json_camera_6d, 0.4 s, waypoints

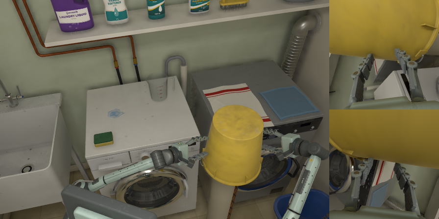R 441 132 1149, -45 -7 89, -21 -96 -18, 61. L 173 163 1147, 81 -13 57, 1 98 21, 61. Camera 1887, -5 -73 -68
{"right": {"position": [0.441, 0.132, 1.149], "rotation": [-0.871, 0.268, -0.413, -0.208, -0.961, -0.183], "gripper": 0.061}, "left": {"position": [0.173, 0.163, 1.147], "rotation": [0.584, 0.161, -0.796, 0.013, 0.978, 0.207], "gripper": 0.061}}

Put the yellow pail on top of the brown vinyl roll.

{"right": {"position": [0.440, 0.235, 1.253], "rotation": [-0.855, 0.259, -0.449, -0.206, -0.965, -0.165], "gripper": 0.060}, "left": {"position": [0.193, 0.263, 1.247], "rotation": [0.566, 0.140, -0.812, 0.024, 0.982, 0.186], "gripper": 0.059}}
